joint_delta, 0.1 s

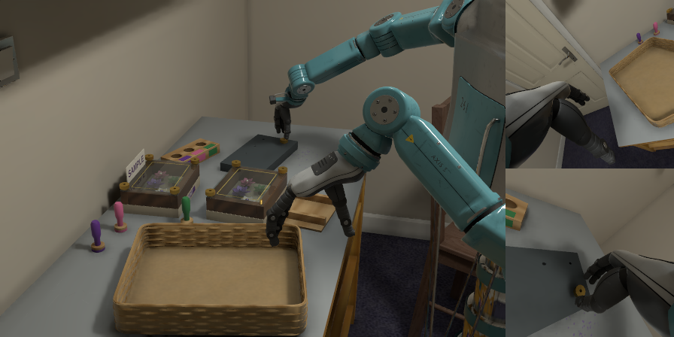R joints 40 72 -65 57 47 -49 90, 375 -723 844, 0 0 -100, 16 -99 0, 36, tips 15 22 125, 24 72 126, 7 72 125. L joints 45 43 -32 123 37 -98 45, 478 233 1056, 0 0 -100, -100 0 0, 96, tips 15 12 123, 21 -106 124, 4 -106 125. Torso joints 375. Base. Camera 652 1047 1547, -9 -90 -42, -99 10 -1

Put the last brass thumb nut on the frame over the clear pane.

R493482499471497521494501t500500500i500501500 B500500500
